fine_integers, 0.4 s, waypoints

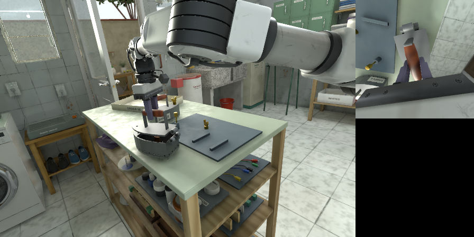R 801 91 149, 0 -1 -100, -20 98 -1, 25. Base. Camera 313 513 365, 62 -70 -35, -77 -62 -11
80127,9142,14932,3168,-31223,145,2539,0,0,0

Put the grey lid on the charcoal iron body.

80126,9039,14821,3121,-31275,123,0,-1,-1,0
